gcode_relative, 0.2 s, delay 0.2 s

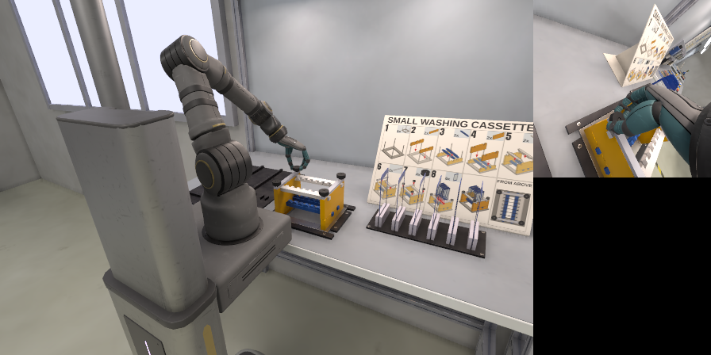R 426 24 125, 0 0 -100, 40 -91 0, 17, tips 16 25 106, 19 54 104, 3 55 103. Base. Camera -394 -447 502, 74 54 -40, 56 -82 -8

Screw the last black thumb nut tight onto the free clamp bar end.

G91 G1 X-0.3 Y-0.6 Z0.0 A0.1 B-0.1 C-20.0 S2.3
